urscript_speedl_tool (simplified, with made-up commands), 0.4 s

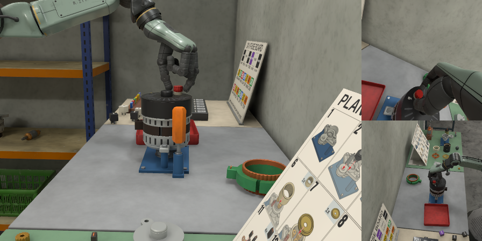R -5 128 876, 0 100 1, 95 0 -31, 15, tips 20 32 149, 21 79 150, 8 53 82, -13 49 74. Base. Camera 323, 0 25 97, 100 -2 0

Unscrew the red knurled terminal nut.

speedl(in_tool([-0.001, 0.000, 0.000, 0.01, 0.00, 1.36]), a=5)
rq_move(220)
set_thumb([0.000, 0.000, 0.000])
set_index([0.000, 0.000, 0.000])
set_middle([0.000, 0.003, 0.011])
set_ring([0.000, 0.001, 0.006])
set_base([0.000, 0.000, 0.000])
